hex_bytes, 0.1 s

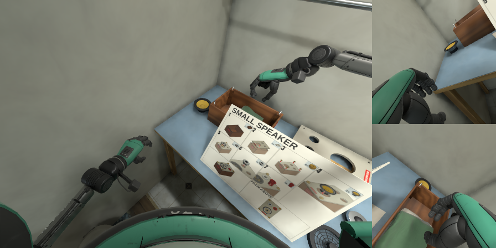R 306 389 450, 1 100 -1, -70 1 71, 27, tips 15 26 124, 24 68 125, 7 68 125, -10 40 66, -21 39 60. L -177 544 277, 15 91 39, -35 41 -84, 46, tips 15 -17 124, 21 -77 125, 4 -77 125, -13 -77 121, -27 -79 109. Base. Head 0 50. Camera 628, -1 79 62, 100 1 0

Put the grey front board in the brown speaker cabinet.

79E7277F87FD8018586827FF7B38007F984C80080083F80080080080080080080080080080080080080085C800800800800800800800800800800800800800800800800800800800800
